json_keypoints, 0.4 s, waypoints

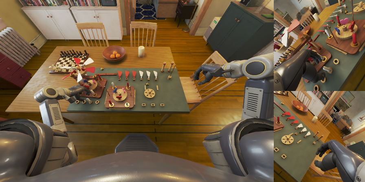R 414 -338 318, 0 0 -100, 99 17 0, 17, tips 15 31 125, 24 63 125, 6 63 125, -10 40 66, -21 39 60. L 420 381 119, 0 -1 -100, -93 37 0, 38, tips 15 -20 124, 23 -73 125, 7 -73 125, -10 -41 66, -22 -39 60. Base. Head 0 58. Camera 101 0 712, 53 0 -85, 0 -100 0
{"right": {"points": [413.5, -338.3, 437.8, 395.4, -340.9, 317.7, 431.9, -334.5, 317.8], "thumb": [15.3, 30.8, 124.5], "index": [23.8, 62.5, 125.1], "middle": [6.3, 63.2, 125.1], "ring": [-9.6, 39.9, 65.7], "little": [-21.0, 38.9, 59.5]}, "left": {"points": [420.2, 381.6, 239.1, 393.1, 391.2, 119.1, 446.8, 370.1, 119.1], "thumb": [14.8, -20.5, 124.5], "index": [23.5, -73.4, 125.5], "middle": [6.5, -73.0, 125.0], "ring": [-9.8, -40.7, 65.5], "little": [-21.5, -39.2, 59.5]}, "base": [0.0, 0.0, 0.000], "head": [-0.001, 1.012]}

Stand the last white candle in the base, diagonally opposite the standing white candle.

{"right": {"points": [413.4, -337.9, 437.8, 395.4, -340.5, 317.8, 431.7, -334.1, 317.9], "thumb": [15.3, 30.9, 124.5], "index": [24.5, 62.4, 125.1], "middle": [6.2, 63.1, 125.1], "ring": [-9.6, 40.0, 64.8], "little": [-20.7, 39.2, 59.5]}, "left": {"points": [421.3, 380.4, 236.7, 393.8, 390.3, 116.8, 448.2, 370.4, 116.7], "thumb": [14.9, -20.3, 124.5], "middle": [6.5, -73.0, 124.9], "ring": [-9.8, -40.8, 64.8], "little": [-21.4, -39.6, 59.3]}, "head": [0.000, 1.002]}
